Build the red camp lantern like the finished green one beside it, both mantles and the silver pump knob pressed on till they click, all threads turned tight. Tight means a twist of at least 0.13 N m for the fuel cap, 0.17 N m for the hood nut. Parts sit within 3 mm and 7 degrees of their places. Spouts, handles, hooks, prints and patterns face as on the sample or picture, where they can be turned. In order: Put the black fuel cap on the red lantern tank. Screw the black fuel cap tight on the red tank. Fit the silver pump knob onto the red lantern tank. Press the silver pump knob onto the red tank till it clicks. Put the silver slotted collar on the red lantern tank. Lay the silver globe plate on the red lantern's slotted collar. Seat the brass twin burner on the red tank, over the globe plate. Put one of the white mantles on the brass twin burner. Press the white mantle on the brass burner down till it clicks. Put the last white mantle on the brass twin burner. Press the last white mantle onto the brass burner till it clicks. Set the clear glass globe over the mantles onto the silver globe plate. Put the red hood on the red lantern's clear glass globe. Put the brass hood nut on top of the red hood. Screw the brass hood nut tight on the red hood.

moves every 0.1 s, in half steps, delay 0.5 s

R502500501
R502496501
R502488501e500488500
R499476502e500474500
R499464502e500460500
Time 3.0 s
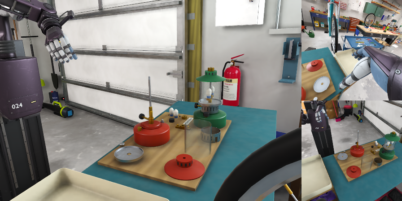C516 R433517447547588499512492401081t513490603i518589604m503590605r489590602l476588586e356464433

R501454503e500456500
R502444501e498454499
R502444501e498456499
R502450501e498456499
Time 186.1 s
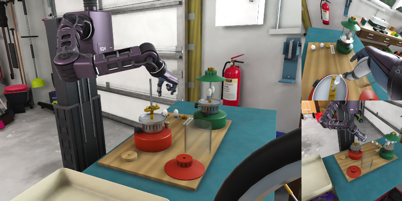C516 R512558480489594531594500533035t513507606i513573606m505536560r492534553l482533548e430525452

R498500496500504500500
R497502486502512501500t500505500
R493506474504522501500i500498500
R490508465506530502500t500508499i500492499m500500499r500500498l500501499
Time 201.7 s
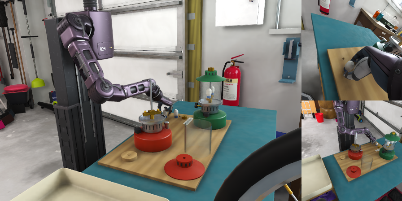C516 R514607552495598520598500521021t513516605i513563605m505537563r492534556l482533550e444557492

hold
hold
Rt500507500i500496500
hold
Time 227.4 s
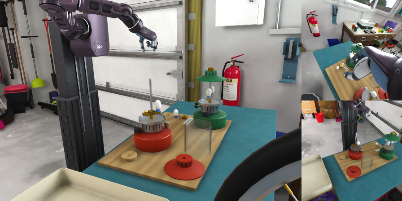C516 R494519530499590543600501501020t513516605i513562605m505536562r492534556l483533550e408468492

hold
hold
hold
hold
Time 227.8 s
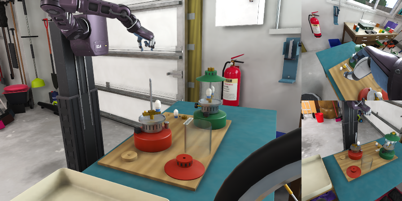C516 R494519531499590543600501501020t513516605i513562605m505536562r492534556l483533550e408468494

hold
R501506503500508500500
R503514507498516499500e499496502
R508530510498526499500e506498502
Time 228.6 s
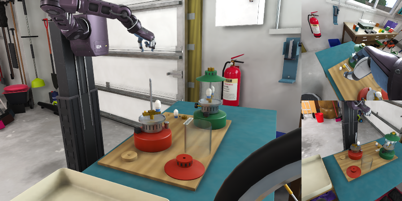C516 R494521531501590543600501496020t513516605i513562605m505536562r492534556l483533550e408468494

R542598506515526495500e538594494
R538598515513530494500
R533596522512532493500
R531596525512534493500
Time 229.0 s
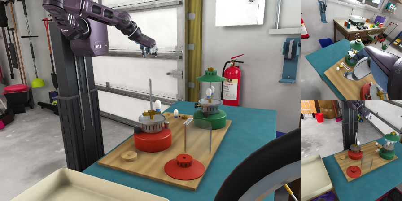C516 R498531532509589545598501478021t513516605i513562605m505536562r492534556l483533550e413474493

R531596525510536492500
R530598527510536492500
R529596529508538491500e519612541
R528596530508538491500
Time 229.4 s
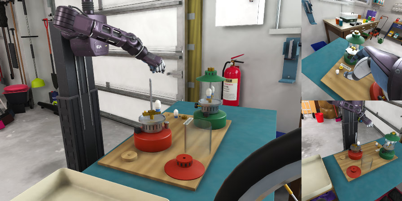C516 R507551534521584551592501461021t513516605i513563605m505536562r492534556l483533550e420494493

R527594532508538491500
R524594533507536490500
R524586530505534492500e515588572
R518566524504528493500e514562559
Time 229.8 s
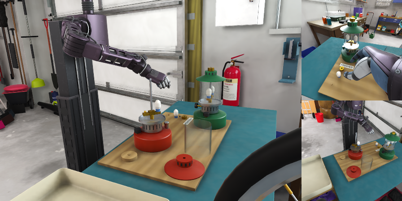C516 R515573540538578550579501438021t513516605i513563605m505536562r492534556l483533550e425518499

R512542515502518497500
R505522508499510497500
R502510504
hold
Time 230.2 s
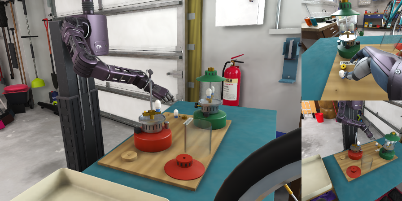C516 R520589545553573544564500423021t513516605i513563605m505536562r492534556l483533550e428538512

R501500503500502500500
hold
hold
hold
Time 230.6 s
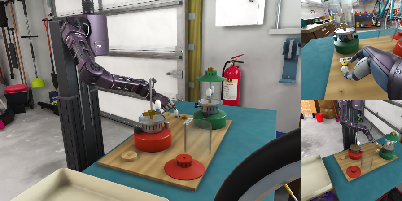C516 R522597547559571538555500416021t513516605i513563605m505536562r492534556l483533550e429543518

R505510503
R508520505
R512530508
R512534508
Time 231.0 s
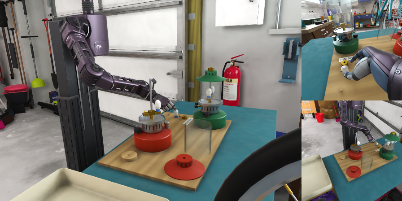C516 R522597547560571538554500416021t513516605i513563605m505536562r492534556l483533550e429544518

R512534510
R512532510
R511530509
R509524508
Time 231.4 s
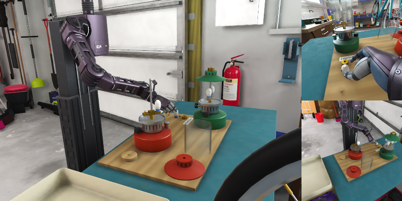C516 R524601548560571538554500416021t513516605i513563605m505536562r492534556l483533550e431545521

R504514505e511500509
Re506496502
hold
hold
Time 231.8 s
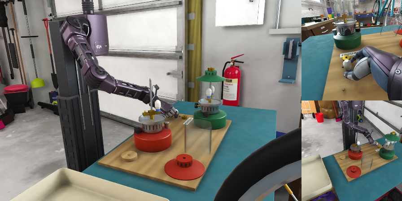C516 R526608550560571538554500416021t513516605i513563605m505536562r492534556l483533550e433549527

hold
hold
hold
R502500501
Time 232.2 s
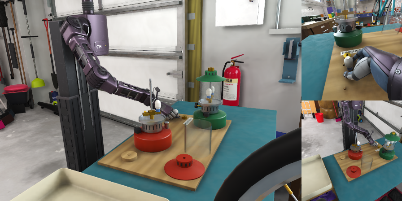C516 R527610550560571538554500416021t513516605i513563605m505536562r492534556l483533550e434549528

hold
R502500501
hold
Rt499500500
hold
Rt500506500i500495500
hold
Ri500495500
Rt499505500i500495500
Rt499505500i500495500
Rt499505500i500495500
Rt499505500i500495500
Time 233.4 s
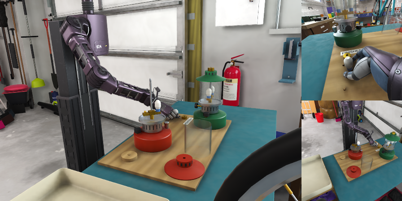C516 R527610550560571538554500416015t513520605i513559605m505536562r492534556l483533550e434549528

Rt499506499i500495500
Rt499505499
Rt500507498i501495498
Rt500511497i502491497m500500497r500500497l500500498
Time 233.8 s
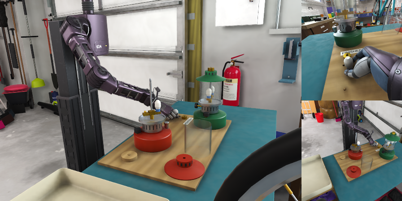C516 R527610550560571538554500416009t513523605i513554605m505536562r492534556l483533550e434549528

Rt500507498i501494498
Rl500500498
Rm500500497r499500498l500500498
Rr499500498
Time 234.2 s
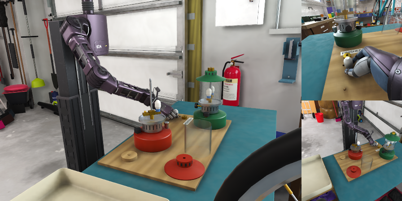C516 R527610550560571538554500416006t513525605i513551606m505536562r492534556l483533550e434549528

hold
Rm500500498r500501498l500501498
R499496502
R499484502
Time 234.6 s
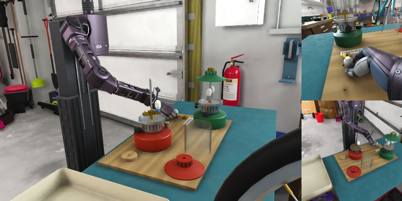C516 R527610550560571538554500416006t514526605i513551605m506537558r491534551l482533547e434549528

R497468498
R478452479500502500500
R455442459500504500500
R437442442500506500500t500507498i501493498e443468427
R432446436500508500500t500509497i501492497m500501499r500500499e434462428
R428448434500508500500t500510497i501491497m500501498r500501498l500501499e430460435
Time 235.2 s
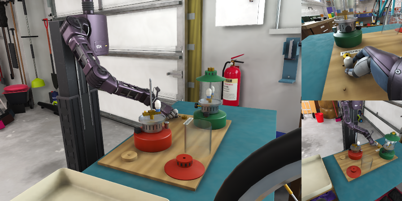C516 R527608550560571538554500416006t513526605i513551605m506537556r492535550l482534545e434548526

R429448432500508500500t501511497i502490497e426458442
R429450432500508500500t501512496i502488496m500500498r500501498l500501499e427454447
R431450431500510500500t501514496i502487495l500500499e426450452
R432450429500510500500e425446458
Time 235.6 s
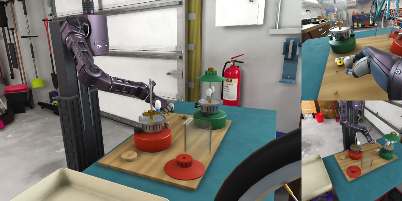C516 R517597540561571536551500414005t513526605i513551605m506537556r492535550l482534545e423541513

R432452429500508500500e423442464
R433454427500508500500e423440471
R437458425500510500500t501510497i502492497e426440478
R448462416500510500500t501506499i501495499e437442483
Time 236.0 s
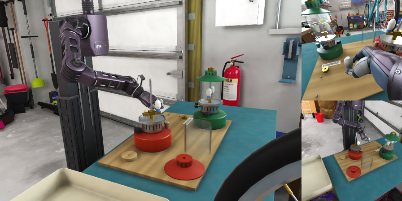C516 R503586526563571532545500411005t513526604i513551605m506538554r492536548l482535544e407532502

R460468407500512500500m500500501r500500501l501500501e450450489
R485472399500514500500e472460491
R506474396500516500500t500506498m500500502
R523478398498516499500
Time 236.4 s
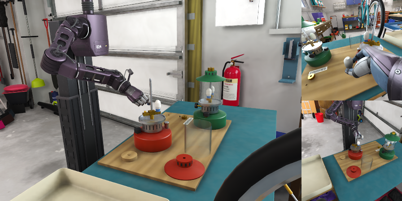C516 R487576509565571527539500408005t513526605i513551605m506537553r492536547l481535543e392520496

R531484408498516499500
R523500439500510500500i501493497r500499501
R512514470500506500500t500508498i501491497
R505516492t500507498i501493498m500500499r500500499
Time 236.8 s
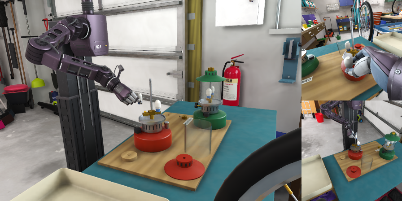C516 R483570488567571521530500405006t514526605i513552606m506537554r492536548l482535544e386512494

R501508498t500506499i500494499r500500499
Rr499500500
R501500503i501494498m500500501r500500501
hold
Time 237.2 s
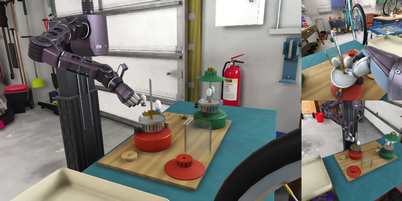C516 R487569475569571516523500403006t514526604i513551605m506537555r492535549l482535544e390513493

hold
hold
hold
R501502503
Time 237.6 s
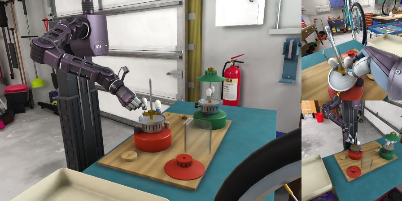C516 R488570474569571516522500402006t513526605i513551606m506537554r491535548l482535544e391513493

R502506501
R502510501
R501510503
R501508503
R501508503
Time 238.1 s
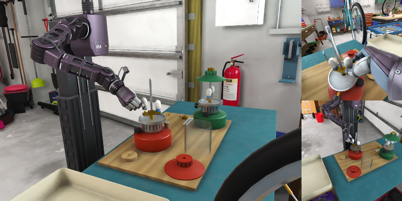C516 R488571474569571515522500402006t513526605i513551605m506537555r492535549l482535544e391514493

R499510502
R499508502
hold
R501500503
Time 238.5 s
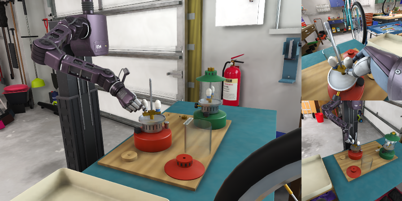C516 R488573474569570516522500402006t513526605i513551605m506537555r492535549l482535544e391515494

hold
hold
Rt500503499i500497499
Rt499500500i500499500
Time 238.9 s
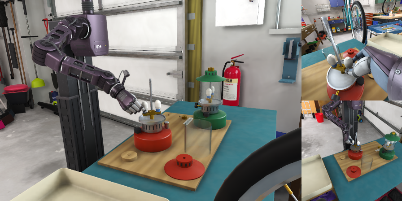C516 R488574474569570516522500402006t514526605i513551605m506537555r492535549l482535544e392516494

R501498503t500498500i500502500
Rt500496500i500504500
Rt500491500i500509500m500500502r500500501l500500501
Rt500493500m500499504r500498503
Rt499496499m500499504l501498503
Rm500500504r500499503
Rt499500500l500499502
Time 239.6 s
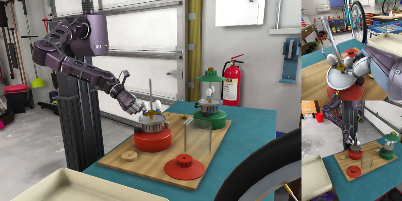C516 R488574474569571515522500402009t514524605i513553605m506537555r492535549l482535544e392516494

Rm499500502r500500502l500500501
Rr500500502l500500501
Rl500500501
Rm500500501r500500502l500500501
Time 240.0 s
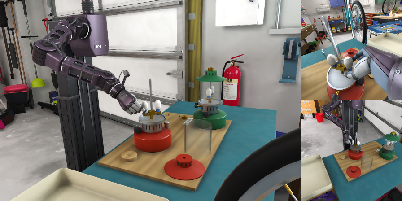C516 R488574474569571515522500402019t513517604i513561605m506536560r492534552l483533547e392516494

Rr500500501l500500502
hold
R499496502
R499486502
R501472503
R501458503
R499448504
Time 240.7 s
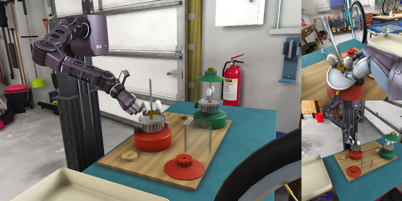C516 R488574474569571515522500402019t513517605i513561605m505536562r492534555l482533550e392516494

R497452512
R496462521
R494480527
R495492526
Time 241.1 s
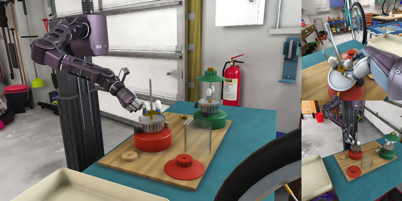C516 R488568474569571515522500402019t513517605i513561605m505536562r492534555l482533550e391513493

R497500519
R498500511
R498500506
hold
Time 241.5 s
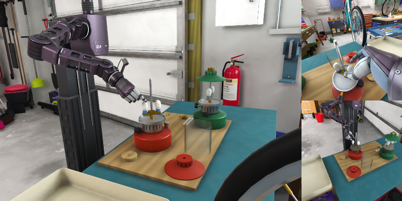C516 R487562478569571515522500402019t513517605i513561605m505536562r492534555l482533550e388510493

hold
hold
R501504503e504494498
R501508503
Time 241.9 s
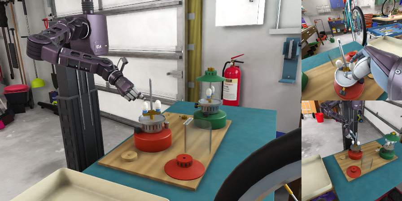C516 R486562479569571515522500402019t513517605i513561605m505536562r492534555l482533550e387510493

R501510503
R501512503
R501514503i499500500
R502516501
R502520501
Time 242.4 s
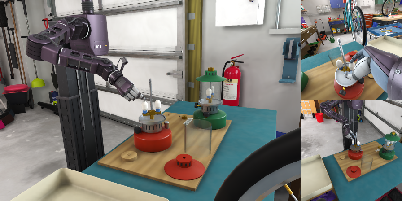C516 R486563479569570515522500402019t513517605i513561605m505536562r492534555l482533550e388509493

R501522503i498502501
R501526503
R503530502i497503501
R503532502
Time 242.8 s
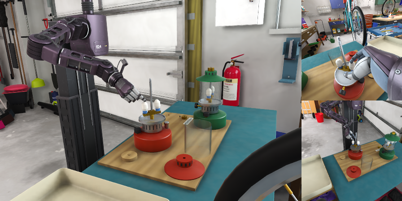C516 R486564479570570515522499402018t513517605i514560605m505536562r492534555l482533550e388510493

R505534503i495504501
R505536503i495504500
R505532503i494504500
R505520503i494505500
